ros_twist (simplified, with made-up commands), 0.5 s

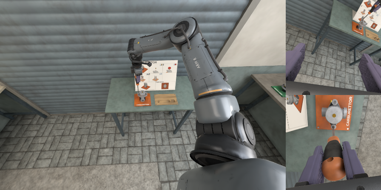R 483 -607 284, 0 0 -100, -65 76 0, 33. L 546 244 499, 24 -82 -53, -85 -44 30, 94. Base. Head -65 52. Camera 191 -68 862, 26 -56 -79, -91 -42 0

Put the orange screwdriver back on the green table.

right_twist: {linear: {x: -0.037, y: -0.016, z: 0.053}, angular: {x: -0.07, y: -0.04, z: 0.16}}
right_gripper: {position: 0.030}
left_twist: {linear: {x: 0.000, y: 0.000, z: 0.000}, angular: {x: 0.00, y: 0.00, z: 0.00}}
left_gripper: {position: 0.094}
cmd_vel: {linear: {x: 0.000, y: 0.000}, angular: {z: 0.000}}
head: {pan: 0.00, tilt: 0.00}
